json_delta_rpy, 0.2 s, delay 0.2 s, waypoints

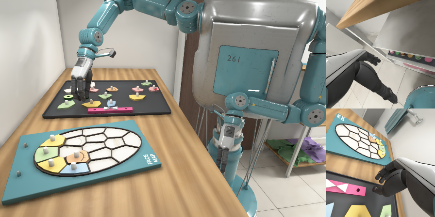R 363 -542 878, 0 -1 -100, 100 9 0, 18, tips 15 31 125, 24 64 126, 7 63 125. L 269 -21 681, -13 0 -99, -99 0 13, 96, tips 15 12 123, 21 -106 124, 4 -106 125. Base. Camera 975 -53 1181, -87 -26 -42, -31 95 6

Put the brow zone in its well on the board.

{"right": {"position": {"x": -79.2, "y": -15.3, "z": 0.0}, "rotation": {"roll": -0.1, "pitch": 0.4, "yaw": 19.8}, "grip": 0.19, "thumb": {"thumb_x": 0.1, "thumb_y": 0.0, "thumb_z": 0.0}, "index": {"index_x": 0.9, "index_y": 0.1, "index_z": -0.1}, "middle": {"middle_x": 0.0, "middle_y": 0.1, "middle_z": 0.0}}, "left": {"position": {"x": -0.8, "y": -0.5, "z": -0.2}, "rotation": {"roll": 0.0, "pitch": -0.6, "yaw": 0.0}}, "base": {"forward": 0.2, "left": 0.1, "turn_left": 0.0}}
